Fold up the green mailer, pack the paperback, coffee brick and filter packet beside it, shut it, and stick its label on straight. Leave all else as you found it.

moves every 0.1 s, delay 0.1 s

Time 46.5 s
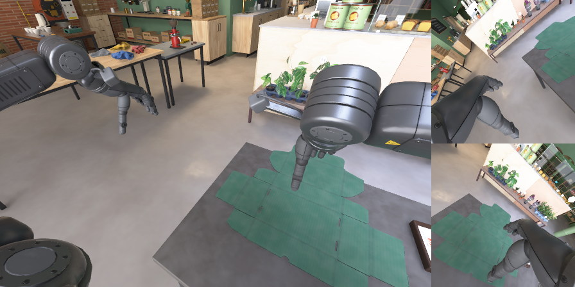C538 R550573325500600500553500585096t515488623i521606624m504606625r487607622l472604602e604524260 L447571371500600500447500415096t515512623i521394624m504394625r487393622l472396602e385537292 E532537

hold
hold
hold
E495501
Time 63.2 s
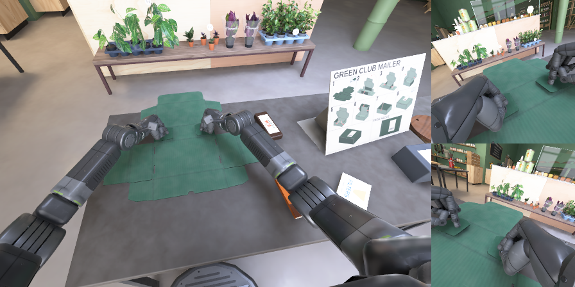C550 R492641391452587508475477594000t521544580i518545624m507543574r490540566l478539560e566610299 L455641384542587525510523403000t521456580i517451625m506456574r490460567l478461560e412603273 E490548

Li500502499
Ri499503501
R500499498500500499500 L500499498499500501500i500503499
R503480494501500495500i499504501 L498481493498500505500
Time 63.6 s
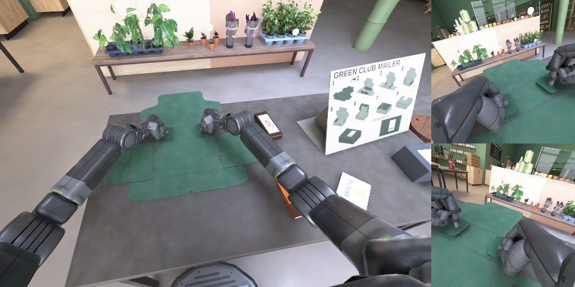C550 R492641391452587509475477594000t521544580i518546624m507543574r490540566l478539560e565610299 L456640384542587526510524403000t521456580i517451625m506456574r490460567l478461560e412603274 E490548

R508460489502500490500i499504501e513493505 L494460486498500510500
R521451481502500486500i499504501 L486450474498501514500
R532460471502499484500i499502501 L480459461496501516500i500499500
R541474464501498483500i500502501 L475473452495501517500
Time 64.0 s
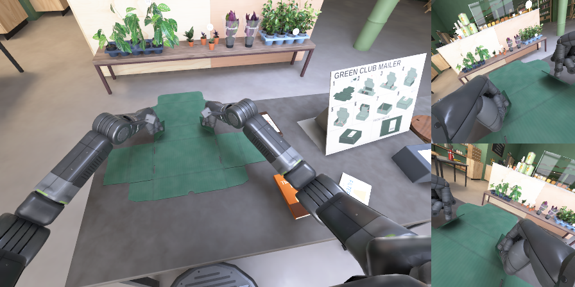C550 R497628385464593511472478594000t521544580i517547624m507543574r490540566l478539560e570608300 L452628377530593523507522403000t521456580i517454624m506456574r490460567l478461560e407600272 E490548

R544484461501498483500i500501500 L474484449495502517500
R543495457500498483500i500499500 L476496445494502516500
R540503453500499483500 L479503442494502515500
R537509450500499484500 L483509439494501515500e474491467
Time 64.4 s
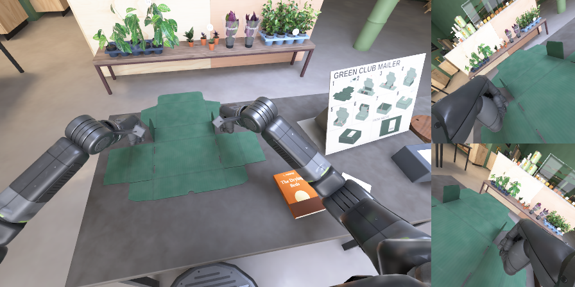C550 R512623373483598512467483593000t521544580i517547624m507543574r490540566l478539560e585607296 L442622360511598517502517402000t521456580i518455624m506456574r490460567l478461560e394596263 E490548

R536511448500499484500 L485511438494501515500e476490467
R535513448500498484500 L487513439494501515500
R533517450500499483500 L487517442494501516500
R527529460502499479500 L489528453494501520500
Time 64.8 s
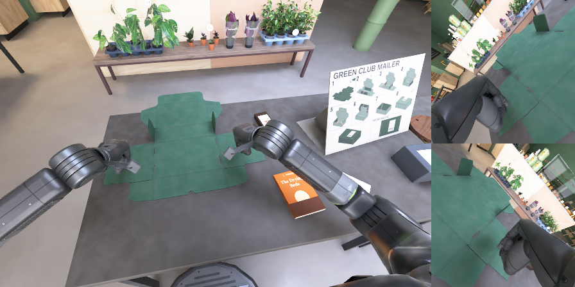C550 R528628351506599513462490592000t521544580i517548624m507543574r490540566l478539560e598608287 L435627334489599510497510400000t521456580i518455624m506456574r490460567l478461560e385593250 E490548

R519539471503500476500 L493539467494501524500
R509539485502500479500 L499539483495501520500
R500530494501500487500 L503530495497500513500
R493517498501500494500 L508516501499500506500
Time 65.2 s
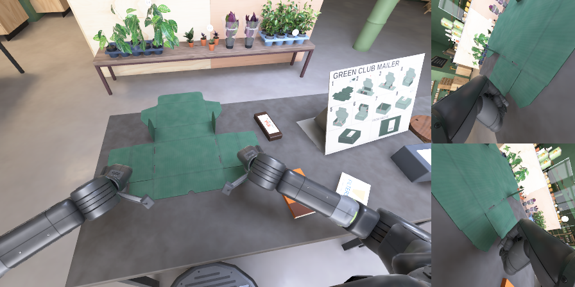C550 R536641342533593517460498592000t521544580i517548624m507543574r490540566l478539560e601610280 L431640322463593504495502400000t521456580i518455624m506456574r490460567l478461560e386596246 E490548

R489507497500499500500 L511507502500500501500
R492503497497499511500e506499496 L507501501502500489500i500498501
R499503499495499522500e524492487 L500501500503500478500
R502502499493500530500 L497500499505501469500e474477467
